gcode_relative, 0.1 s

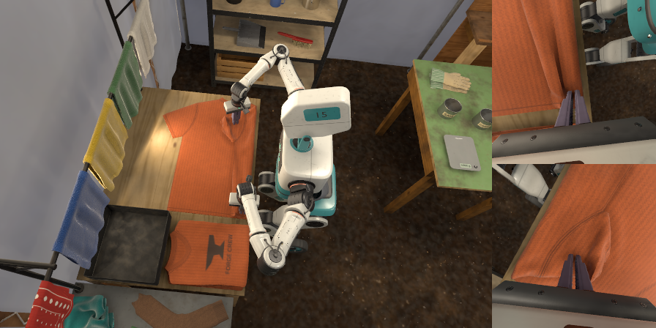R 376 -265 819, 3 2 -100, 90 43 4, 7. L 285 236 819, -1 0 -100, -100 -1 1, 6. Base. Camera 306 747 2304, -1 -46 -89, -99 -9 6

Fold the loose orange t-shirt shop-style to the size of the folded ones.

T1 G91 G1 X0.0 Y0.0 Z0.0 A0.0 B0.0 C0.0 S3.6
T2 G91 G1 X0.0 Y0.0 Z0.0 A0.0 B0.0 C0.0 S3.3
